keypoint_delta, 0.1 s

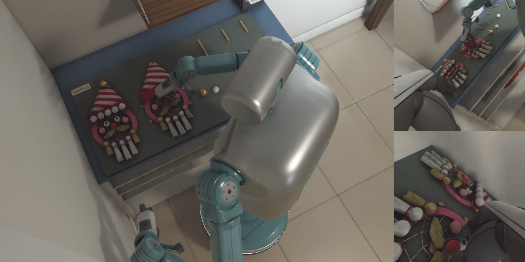R -163 1505 784, -1 100 0, -97 -1 -23, 9, tips 15 30 125, 15 63 125, 7 45 64. L -168 1272 214, 0 100 0, 29 0 -96, 96, tips 15 12 123, 21 -106 124, 4 -106 125. Base. Camera 1553, -2 92 39, 100 2 0

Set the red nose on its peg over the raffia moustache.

R500505500491500498509500502t500509498i501492498m500500500 L500500500
